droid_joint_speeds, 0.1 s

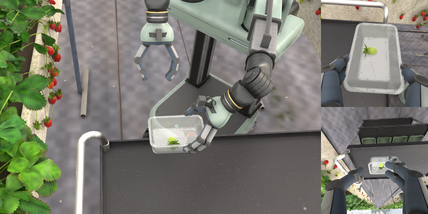R joints -23 111 204 10 -84 -111, 670 137 1073, 34 34 -88, -71 71 0, 49, tips 0 -34 146, 12 32 147, -12 32 147. L joints 22 99 180 37 -83 23, 710 286 971, 46 -45 -77, -70 -71 0, 94, tips 0 57 146, 12 -55 147, -12 -53 147. Torso joints 557. Camera 1291 592 1786, -55 -38 -74, -62 78 6

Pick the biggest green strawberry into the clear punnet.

[0.01, 0.01, -0.021, 0.01, -0.01, -0.01, 0.60, 0.000, 0.000, 0.000, 0.000, 0.000, 0.000, 0.000, 0.000, 0.000, 0.03, -0.23, 0.052, 0.03, 0.16, -0.17, 0.37, 0.000, 0.000, 0.000, 0.000, 0.000, 0.000, 0.000, 0.000, 0.000, 0.000]
